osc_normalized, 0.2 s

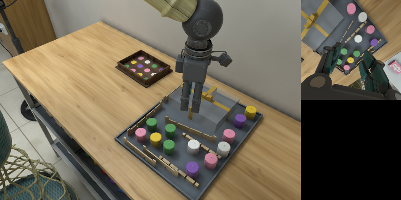R 670 -445 215, -1 0 -100, -76 -65 1, 56. Base. Camera 307 -778 675, 40 60 -69, 81 -58 -3

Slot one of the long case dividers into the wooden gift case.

[0.116, 0.065, -0.120, -0.002, 0.012, -0.211, 0.00, 0.000, 0.000, 0.000]
